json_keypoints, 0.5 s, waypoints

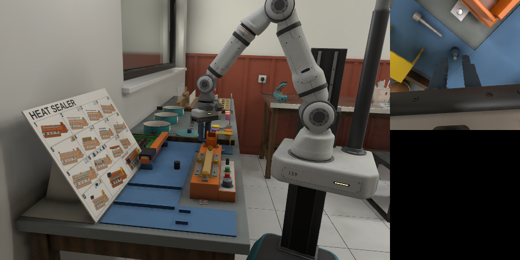R 142 -413 860, 0 -1 -100, 91 -42 1, 22. Base. Camera 1154 49 1201, -86 -43 -27, -45 89 3
{"arm": {"points": [141.9, -411.8, 979.6, 123.5, -404.2, 859.5, 161.4, -421.8, 859.8]}, "base": [0.0, 0.0, 0.000]}

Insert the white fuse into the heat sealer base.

{"arm": {"points": [142.1, -412.2, 958.3, 123.6, -404.5, 838.2, 161.5, -422.0, 838.5]}, "base": [-0.1, 0.0, 0.000]}
